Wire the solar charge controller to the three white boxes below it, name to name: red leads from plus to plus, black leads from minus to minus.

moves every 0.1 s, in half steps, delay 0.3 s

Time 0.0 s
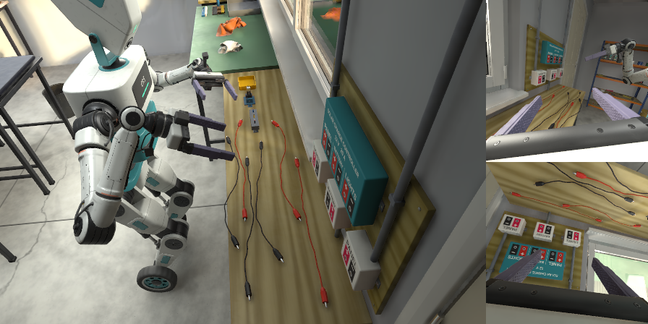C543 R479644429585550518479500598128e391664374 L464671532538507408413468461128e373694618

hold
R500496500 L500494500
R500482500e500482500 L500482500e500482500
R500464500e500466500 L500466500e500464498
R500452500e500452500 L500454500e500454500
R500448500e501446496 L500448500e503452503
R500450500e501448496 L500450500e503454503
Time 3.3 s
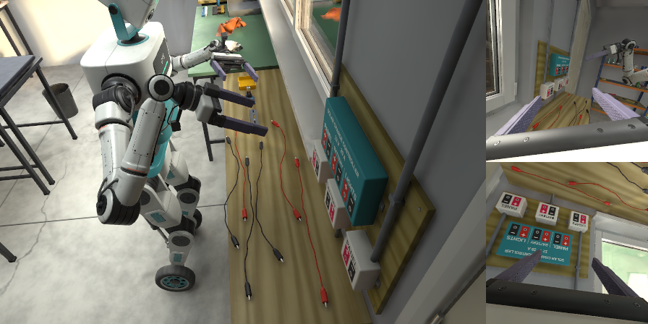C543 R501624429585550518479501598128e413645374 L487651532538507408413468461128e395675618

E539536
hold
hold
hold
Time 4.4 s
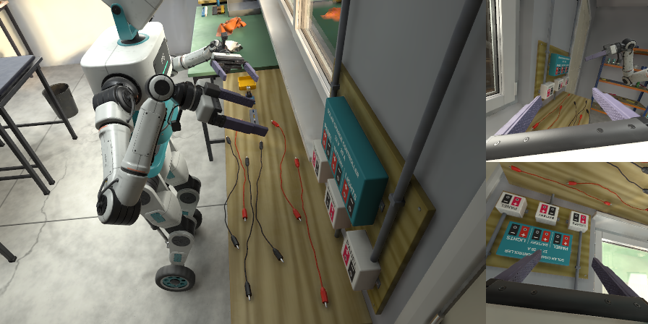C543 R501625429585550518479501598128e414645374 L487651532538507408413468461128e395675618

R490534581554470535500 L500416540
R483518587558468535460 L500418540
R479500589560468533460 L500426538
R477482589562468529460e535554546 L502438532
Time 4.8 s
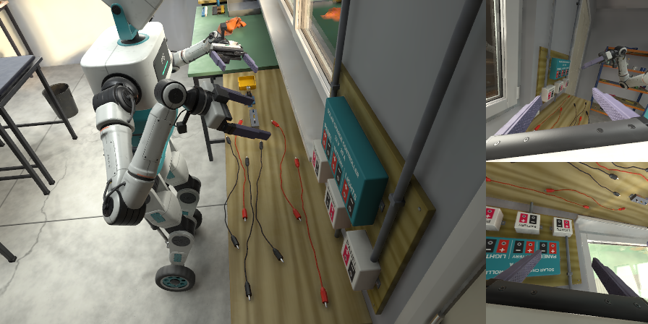C543 R501633443566557550466462586104e417651378 L487636540538507408413468461128e399668625

R475466585564470529469e535556552 L501452524
R474450576564472529500e531552554 L501474512
R475436565564474529500e527550559 L500490504
R481424553564478529500e523548561
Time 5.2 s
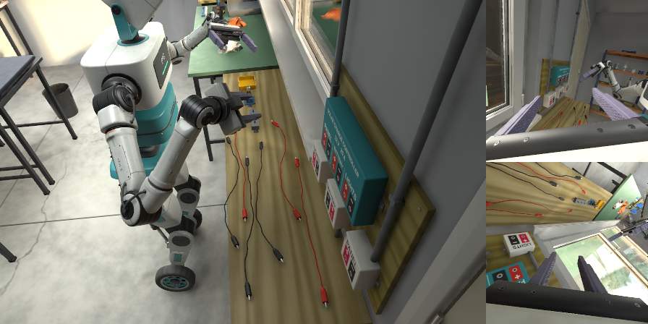C543 R496631460541540582463425555036e424662387 L487623546538508408413469461128e404662630

R486418543566482530500e519546563
R494414528566484532500e513544563
R501416516564486537500e509540562
R512420505560488541500e503536560
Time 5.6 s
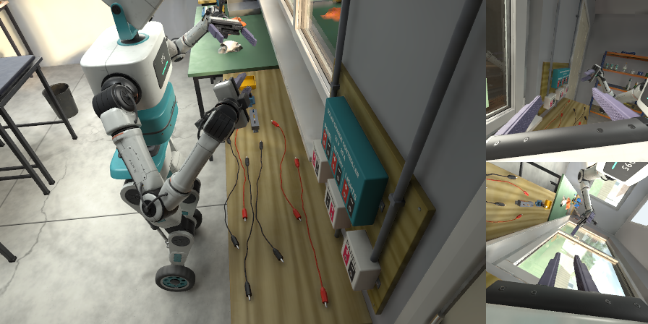C543 R491616473519501598477403506034e430673400 L487621547538507408413468461128e404661630

R524428499559490545500
R534440492557494549500
R543454488553496551500
R551470485549496555500
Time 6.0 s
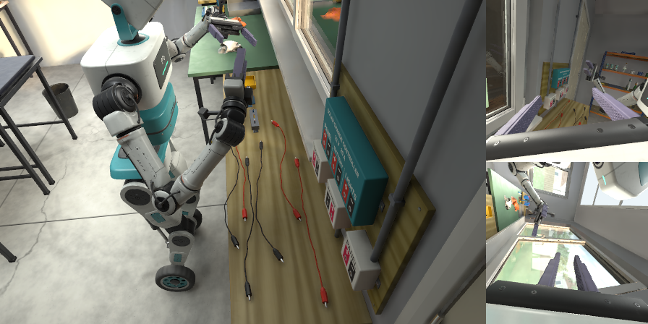C543 R493598476515460590508409459034e431680413 L487621547538507408413468461128e404661630

R559488485545496560500
R565512488541498562500
R568530492538498564500
R562544497531500560500
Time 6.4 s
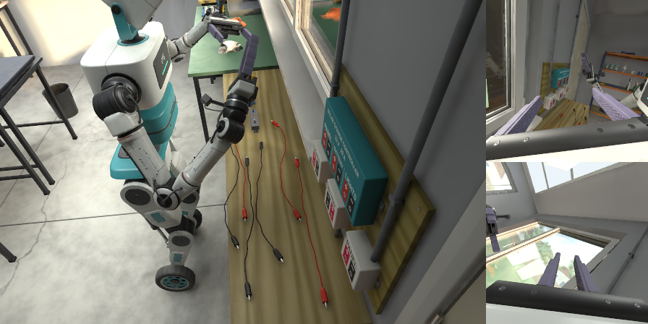C543 R503589474534438571541442429034e427684417 L487621547538507408413468461128e404661630

R552550499525500555500
R548560499523500555500
R556588497521504563500
R560616495520508571500
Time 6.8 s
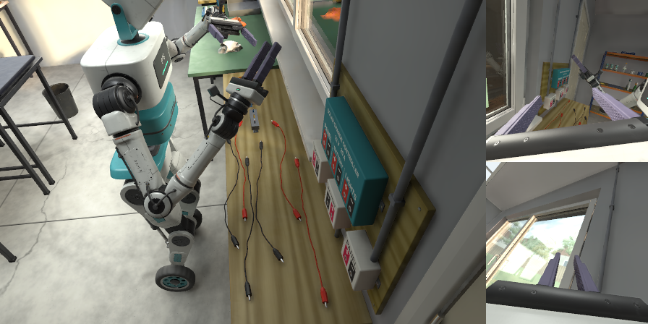C543 R517596473561443555559486421034e424673397 L487621547538507408413468461128e404661630

R554636493518512573500
R542650494514512573500e525460489
R532660490510514574500e526472497
R525662483508518572500e526486507
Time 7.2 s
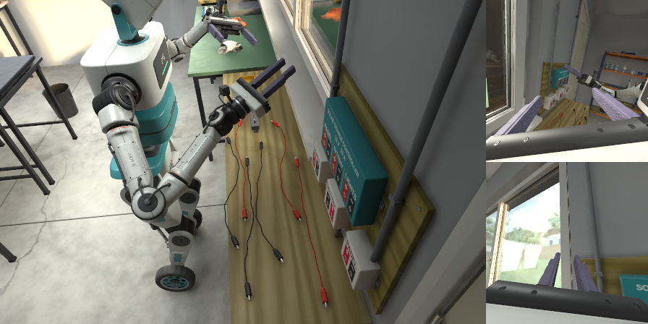C543 R528617473584471545553528420034e428654384 L487621547538507408413468461128e404661630

R515664477506522570500e529498514
R506664470504526568500e529506520
R502662462502530566500e531512526
R498656454497532564500e534516532
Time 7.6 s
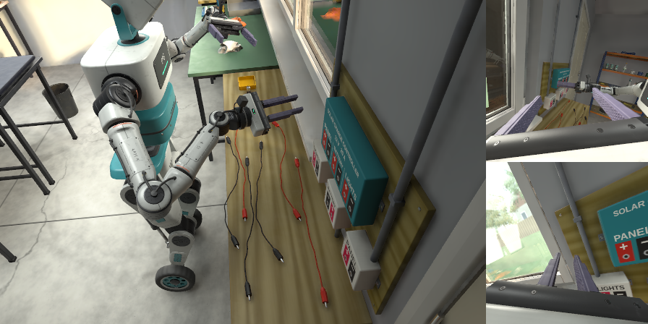C543 R535652470593516533519555419034e434651385 L487621547538507408413468461128e404661630

R493654444495536562500e534518536
R488646435491540561500e538520544
R486638427489546559500e543520552
R484622423485548555500e545516558
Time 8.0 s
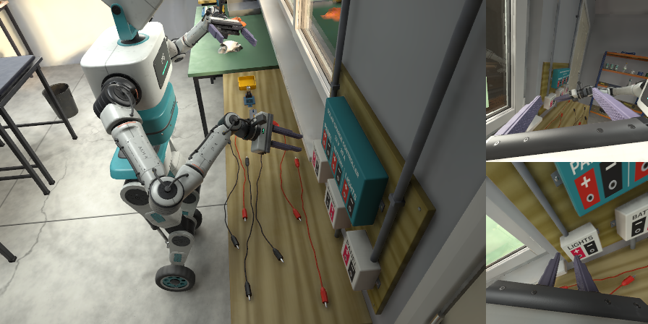C543 R535687461579560512472553420034e441655391 L487621547538507408413468461128e404661630

R484600419483548549500
R484576423482546543500
R486552433482540533500
R491530450485530521500
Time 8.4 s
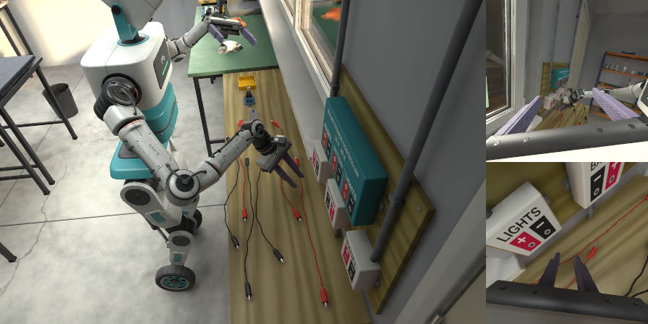C543 R532716444546587483429524434034e450658403 L487621547539507408413468461128e404661630

R497512474493516510500
R500500492498504502500
R500498500
hold
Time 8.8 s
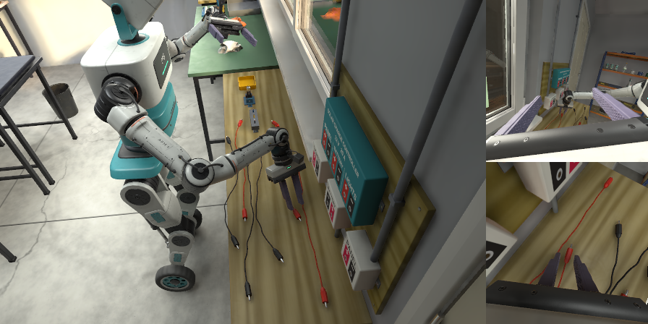C543 R530726431518591464411500455034e456659413 L487621547538507408413468461128e404661630

hold
hold
hold
R504514500
R506526498
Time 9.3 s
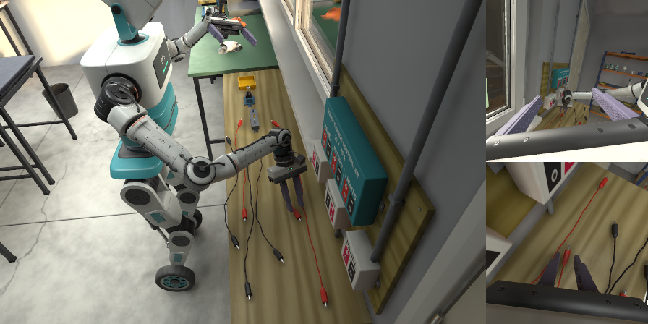C543 R530726431519591464411500454034e456659412 L487621547538507408413468461128e404661630

R504530498
R504528496
R502520496
R500510498
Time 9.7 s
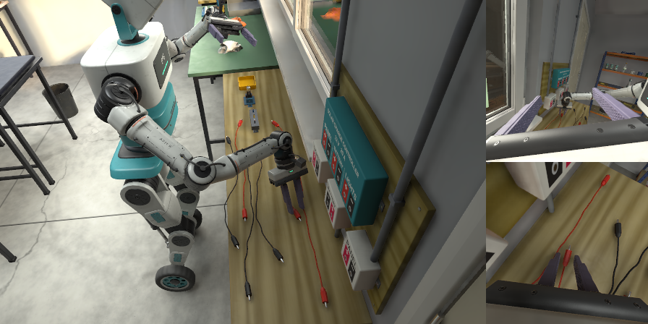C543 R530731431518591464411500454034e456660414 L487621547538507408413468461128e404661630

R500504500
hold
hold
R500500500500500500466
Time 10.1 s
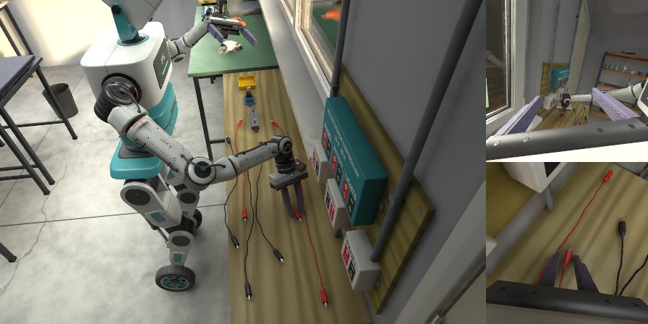C543 R531733430519591464411500454034e456661415 L487621547538507408413468461128e404661630

hold
hold
hold
hold
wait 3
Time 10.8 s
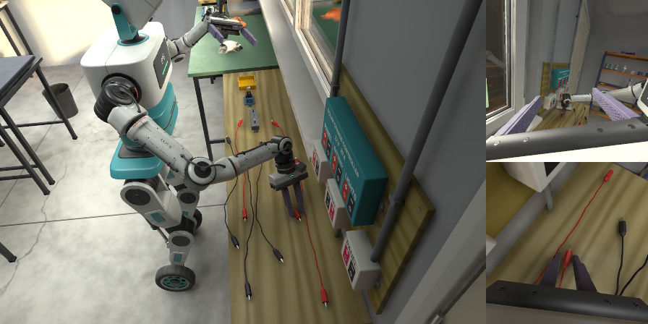C543 R531734430519591464411500454016e456661415 L487621547538507408413468461128e404661630

R494472502500494500500
R486446501500484500500e492480460
R473434489500472500500
R461434478500460500500
R456440460500452502500
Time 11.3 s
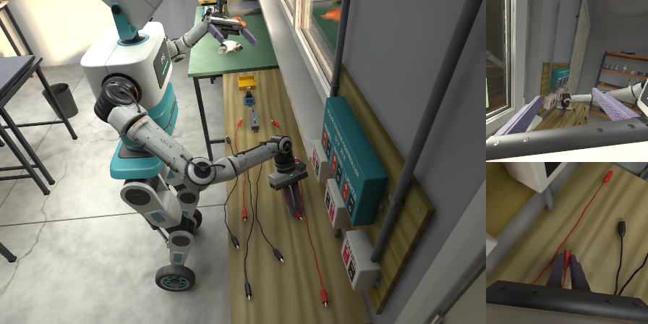C543 R530729431520591464413500451016e455659410 L487621547538507408413468461128e404661630

R457448444498450502500
R468454436500450500500
R480456431500448500500
R496452428500448500500
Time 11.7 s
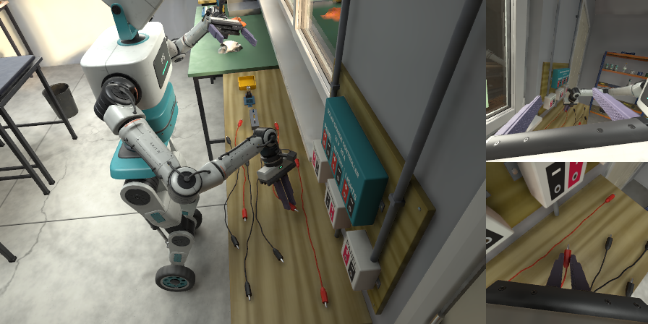C543 R522716424531591472432500427016e442651391 L487621547538507408413468461128e404661630

R512450431500450500500
R535454440500450500500
R553460451498452500500
R564472466498458498500
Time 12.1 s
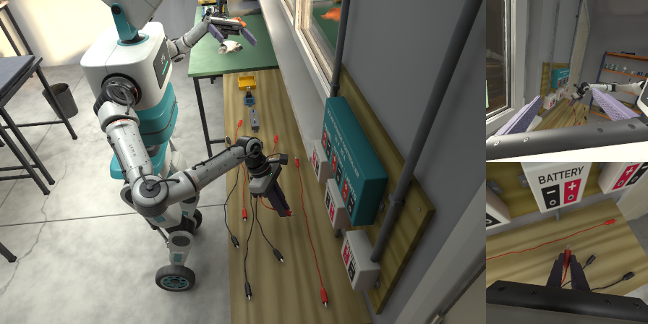C543 R519704407540591488470501405016e428639377 L487621547538507408413468461128e404661630

R567486480500464498500
R562498491498476498500
R550504497498490498500e539506522
R526504501
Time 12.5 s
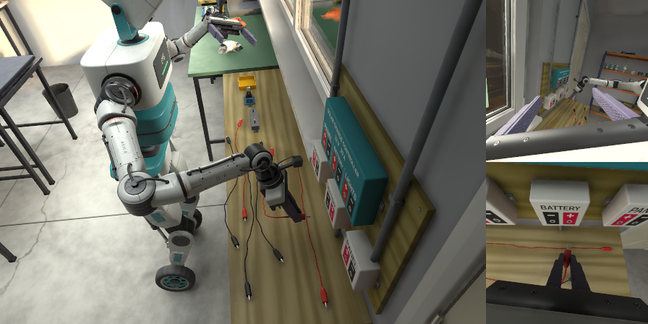C543 R530698400542591500498501400016e432637378 L487621547538507408413468461128e404661630

R508500500
hold
hold
hold
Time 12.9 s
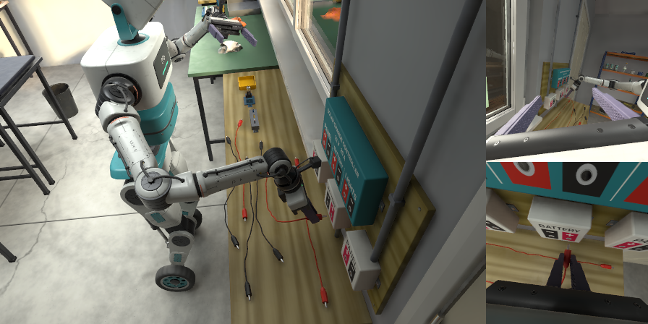C543 R539698399543590503506500400016e437638381 L487621547538507408413468461128e404661630

R500500500500498500500
hold
hold
hold
R506500504500502500500
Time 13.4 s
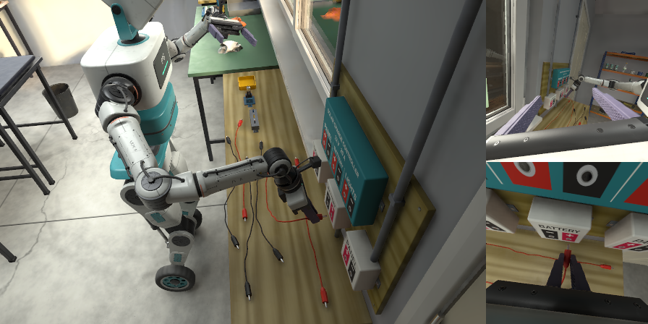C543 R539698399543590503507500400016e437638381 L487621547538507408413468461128e404661630

R514500505500504500500
R516500505
R514500501
R514500501
R514500501
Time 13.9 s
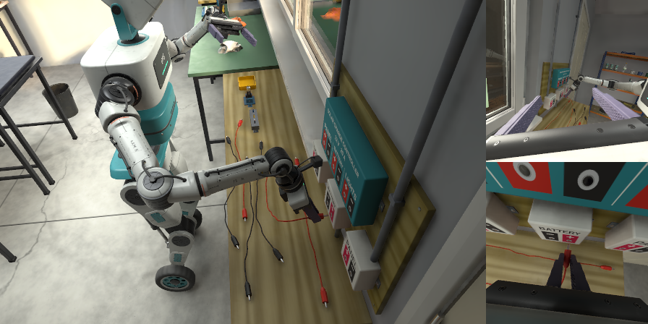C543 R541698400543590502505500400016e439639382 L487621547538507408413468461128e404661630

R518500501
R520502501
hold
hold
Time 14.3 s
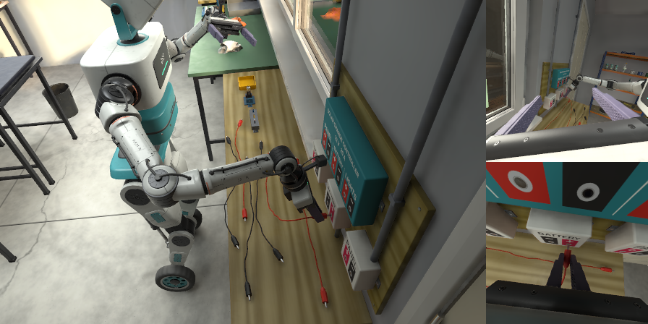C543 R543698400543590502505500400016e442639384 L487621547538507408413469461128e404661630

hold
hold
R516502501
R526502503
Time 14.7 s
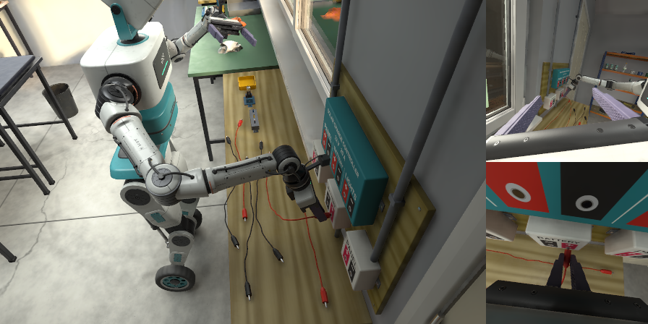C543 R545698400542591502505500400016e442639385 L487621547538507408413469461128e404661630

R530504502
R532504502
R532504502
hold
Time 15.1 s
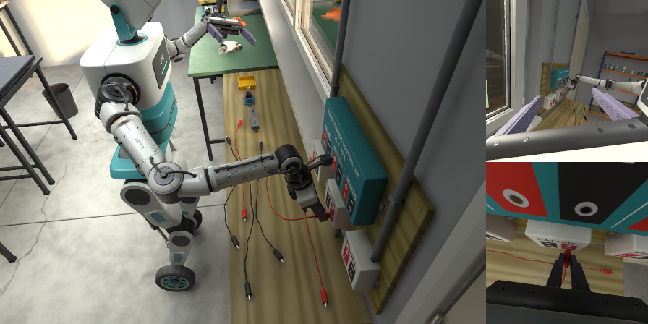C543 R545698400540591502505500400016e445639386 L486621548538507408413469461128e404661630

hold
hold
R510504499
R496504500
R492504500
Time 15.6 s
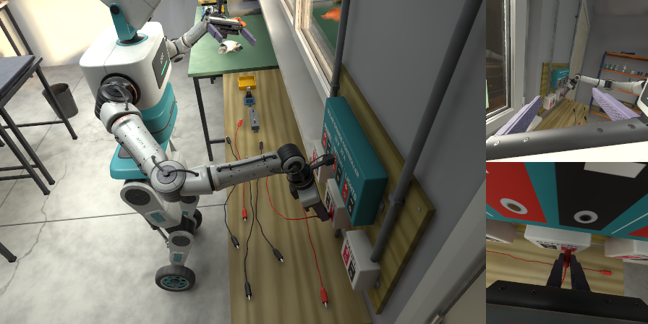C543 R546698400540591502505500400016e445639387 L486621548538507408413469461128e404661630

hold
hold
R494502500
R500500500500500500500
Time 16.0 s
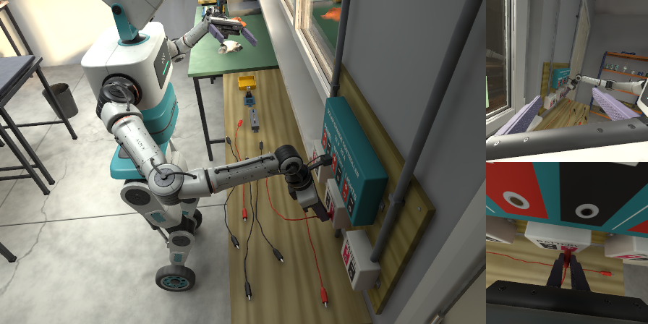C543 R546698400543590502505500400016e443639385 L487621548539507408413468461128e404661630

hold
hold
hold
R498500498500500500510
R498500500500500500509
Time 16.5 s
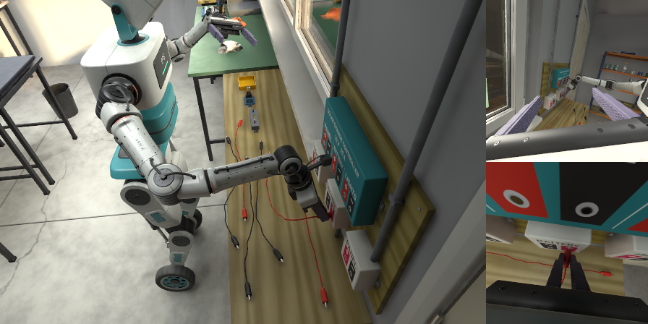C543 R546698400543590502505500400016e443639385 L487621547538507408413468461128e404661630

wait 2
R498498500
R482480499500506500500
R460460498500514500500
R432466494500528498500 L498500500
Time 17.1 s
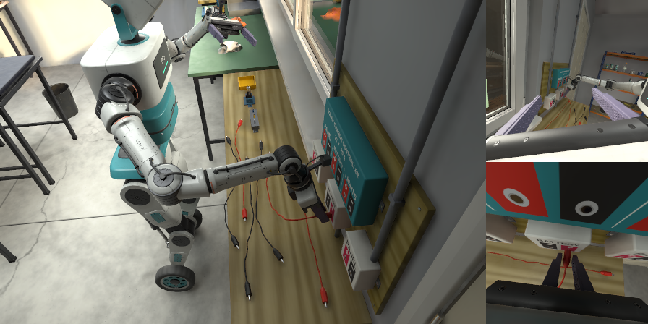C543 R546698400543590502505500400025e443639385 L487621547538507408413468461128e404661630

R407490491500542496505
R401520489500548496500
R405546489500550496500
R415568489500552498500
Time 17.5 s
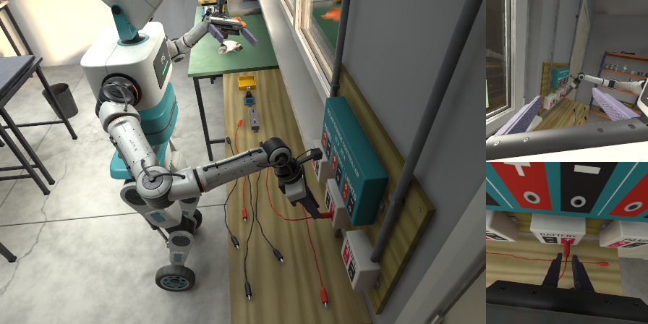C543 R535692399544590495489500401025e431636377 L487621547538507408413468461128e404662630

R427578488500554498500
R447578487498556496500
R465572488498556496500
R481564487498554498500e531542526
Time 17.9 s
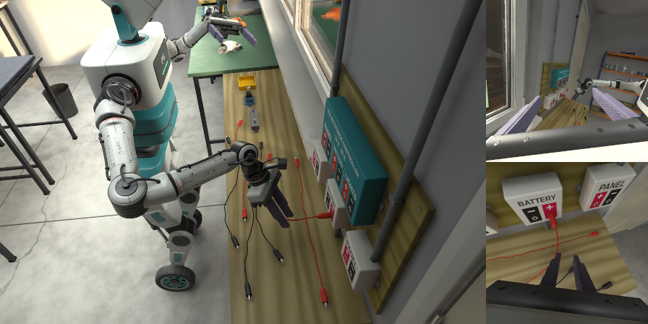C543 R515703397542588477452500412030e422637374 L487621547538507408413468461128e404662630

R491558486498548498500
R499550488498536498500
R501546490498524500500
R504530494498514500500
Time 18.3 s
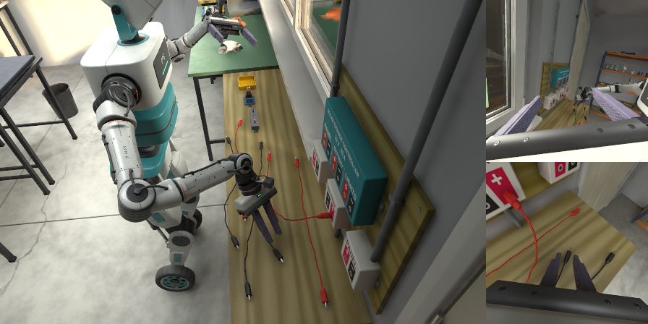C543 R508718394531587460421500439030e427646379 L487621547538507408413468461128e404661630

hold
hold
hold
hold
